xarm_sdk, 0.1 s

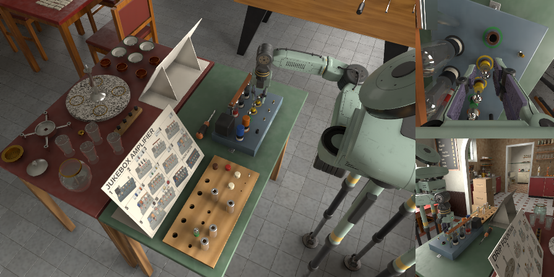R 614 -285 80, 0 0 -100, -97 -26 0, 31. Base. Camera 303 780 1189, 29 -53 -79, -89 -46 -2
arm.set_servo_cartesian([613.7, -285.4, 79.5, -179.7, 0.0, -75.0])
arm.set_gripper_position(222)
base.move(0.0, 0.0, 0.0)

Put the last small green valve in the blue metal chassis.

arm.set_servo_cartesian([613.1, -284.0, 84.0, -179.7, 0.0, -75.0])
base.move(0.1, 0.0, 0.0)
